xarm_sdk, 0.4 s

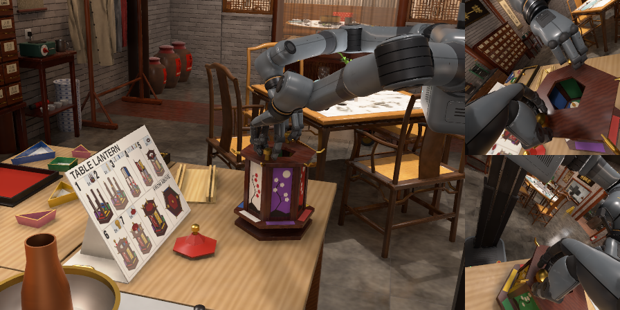R 493 -19 260, 0 1 -100, -68 73 1, 29, tips 17 24 124, 26 70 125, 6 70 124, -13 40 67. L 520 151 254, -2 0 -100, -76 65 2, 30, tips 17 -24 123, 26 -69 124, 6 -70 124, -13 -40 66. Base. Camera 286 1460 712, 23 -91 -33, -97 -26 3
right.set_servo_cartesian([492.8, -19.1, 260.3, 179.5, 0.3, -137.1])
right.set_gripper_position(260)
right.move_thumb(16.8, 23.7, 123.7)
right.move_index(25.6, 69.6, 125.1)
right.move_middle(5.6, 69.5, 124.4)
right.move_ring(-13.1, 40.4, 66.7)
left.set_servo_cartesian([520.3, 150.6, 254.0, 179.1, -0.5, -130.5])
left.set_gripper_position(261)
left.move_thumb(16.9, -23.6, 123.3)
left.move_index(25.6, -69.4, 124.1)
left.move_middle(5.6, -69.8, 124.5)
left.move_ring(-13.1, -40.3, 66.2)
base.move(0.0, 0.0, 0.0)

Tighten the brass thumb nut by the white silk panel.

right.set_servo_cartesian([494.3, -17.9, 260.2, 179.8, -0.2, -95.1])
right.set_gripper_position(261)
right.move_thumb(16.9, 22.9, 123.8)
right.move_index(25.2, 69.4, 125.0)
right.move_middle(5.6, 69.6, 124.4)
right.move_ring(-13.2, 40.4, 66.8)
left.set_servo_cartesian([522.2, 151.2, 253.9, 179.3, -0.2, -88.5])
left.set_gripper_position(265)
left.move_thumb(17.0, -23.7, 123.3)
left.move_index(25.5, -69.3, 124.1)
left.move_ring(-13.2, -40.3, 66.3)
